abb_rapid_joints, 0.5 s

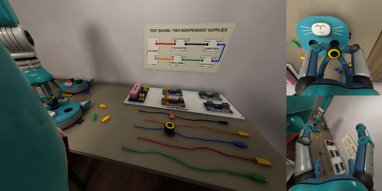R joints 37 57 -3 139 117 -53 83, 288 -111 453, 1 98 -18, 99 -4 -11, 126, tips 0 -73 123, 72 0 123, 0 72 123, -72 0 123. L joints -26 134 -55 128 4 3 91, 97 569 92, 1 0 -100, -98 19 -1, 30, tips 0 22 123, 22 0 123, 0 -22 123, -22 0 122. Torso joints 542. Base. Head 46 31. Camera 138 65 309, 60 61 -52, 72 -70 0
T_ROB_R: MoveAbsJ [36.5,56.7,-3.4,138.9,117.3,-52.7,82.5], vmax, fine, tool0;
T_ROB_R: g_MoveTo 126.1;
T_ROB_R: Set_thumb [0.0,-72.6,123.2];
T_ROB_R: Set_index [72.4,0.0,123.3];
T_ROB_R: Set_middle [0.0,72.4,123.3];
T_ROB_R: Set_ring [-72.4,0.0,123.3];
T_ROB_L: MoveAbsJ [-26.4,133.8,-55.2,127.7,3.8,2.5,90.7], vmax, fine, tool0;
T_ROB_L: g_MoveTo 30.4;
T_ROB_L: Set_thumb [0.0,21.6,122.8];
T_ROB_L: Set_index [21.9,0.0,122.9];
T_ROB_L: Set_middle [0.0,-22.1,122.7];
T_ROB_L: Set_ring [-22.0,0.0,122.2];
Set_torso [542.4];
Set_base [0.0,0.0,0.0];
Set_head [45.8,31.3];

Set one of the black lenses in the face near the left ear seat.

T_ROB_L: MoveAbsJ [-31.9,132.1,-50.3,126.9,4.0,0.1,91.1], vmax, fine, tool0;
T_ROB_L: g_MoveTo 15.6;
T_ROB_L: Set_thumb [0.0,7.9,116.8];
T_ROB_L: Set_index [1.9,-1.0,112.9];
T_ROB_L: Set_middle [-1.0,-2.1,113.2];
T_ROB_L: Set_ring [-5.0,-1.0,114.2];
Set_head [45.9,31.3];
